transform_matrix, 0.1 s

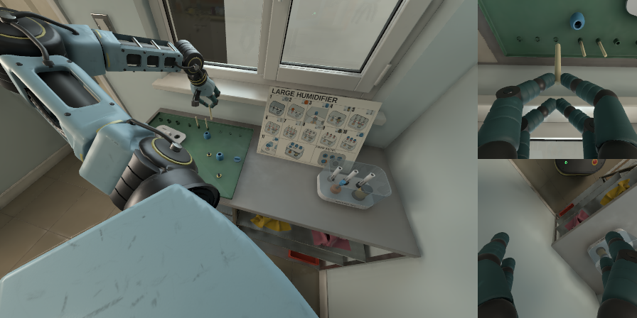R 431 -197 335, 0 0 -100, 0 100 0, 112, tips 19 -66 131, 19 66 131, -19 66 131, -19 -66 131. L 355 619 225, 35 29 -89, -63 78 0, 3, tips 19 10 131, 19 -9 131, -19 -7 131, -19 4 131. Base. Head 54 52. Camera 96 62 605, 36 50 -79, 81 -59 0
right matrix: -1.000 0.003 0.000 0.431 0.003 1.000 -0.001 -0.197 0.000 -0.001 -1.000 0.335; gripper: 0.112; thumb: 0.019 -0.066 0.131; index: 0.019 0.066 0.131; middle: -0.019 0.066 0.131; ring: -0.019 -0.066 0.131
left matrix: -0.695 -0.629 0.350 0.355 -0.560 0.778 0.286 0.619 -0.452 0.003 -0.892 0.225; gripper: 0.003; thumb: 0.019 0.010 0.131; index: 0.019 -0.009 0.131; middle: -0.019 -0.007 0.131; ring: -0.019 0.004 0.131
base: 0.000 0.000 0.000
head: 0.941 0.907

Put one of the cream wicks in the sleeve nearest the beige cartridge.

right matrix: -1.000 0.003 -0.001 0.431 0.003 1.000 0.001 -0.197 0.001 0.001 -1.000 0.335
left matrix: -0.742 -0.551 0.380 0.390 -0.494 0.834 0.246 0.557 -0.453 -0.005 -0.892 0.225; gripper: 0.000; thumb: 0.019 0.005 0.128; index: 0.019 0.001 0.126; middle: -0.019 0.001 0.127; ring: -0.019 -0.005 0.126
